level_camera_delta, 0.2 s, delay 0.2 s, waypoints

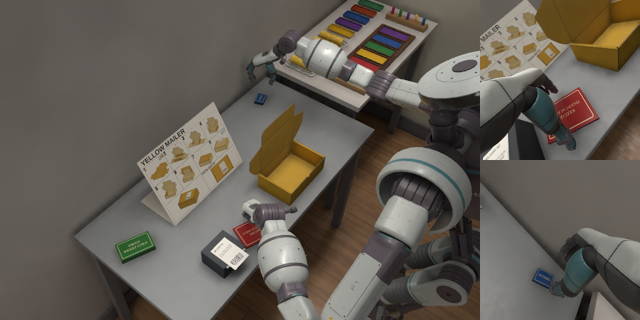R 99 1402 1744, 1 100 0, -94 1 34, 68, tips 21 14 153, 30 102 155, 6 103 154. L 53 1486 990, 0 100 0, 50 1 -86, 82, tips 22 13 152, 22 -125 154, 8 -55 93. Base. Camera 1528, 0 75 66, 100 0 0

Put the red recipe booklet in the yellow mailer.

R500500500500500500501t500500500i500500500m500500500 L501525499500500500499t500499501i500496499m500500500 B500500500
